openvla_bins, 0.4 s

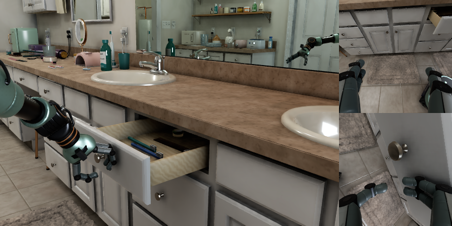R -192 170 934, 46 67 59, 78 -61 9, 28, tips 0 -24 129, 12 20 130, -12 23 131. L -848 -43 1154, 61 49 63, 57 29 -77, 126, tips 0 75 145, 12 -74 147, -12 -74 147. Camera 407, 0 -97 -25

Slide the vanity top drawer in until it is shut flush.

176 119 164 127 122 124 60 128 128 128 128 129 129 128 128 128 128 128 128 128 128 128 255 128 128 128 128 128 128 128 128 128
